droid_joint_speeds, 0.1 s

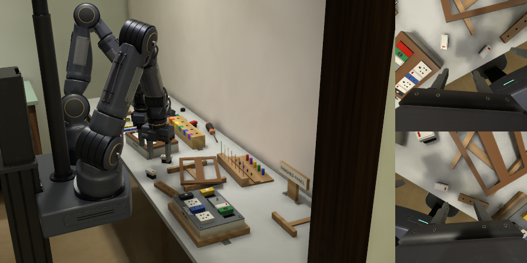R joints -42 38 -2 119 -23 40 21, 314 6 870, 0 -1 -100, 64 -77 1, 60. L joints -7 18 7 133 -35 40 6, 310 165 880, 0 0 -100, -60 -80 0, 60. Torso joints 485. Base. Camera -179 -1501 1576, 37 86 -36, 92 -40 -2

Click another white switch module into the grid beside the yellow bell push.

[-0.52, 0.57, -0.19, -0.29, 0.25, -0.25, 1.05, 0.45, 0.64, -0.33, -0.47, -0.07, 0.20, -0.08, -0.17, 0.45, 0.000, 0.000, 0.000, 0.00]
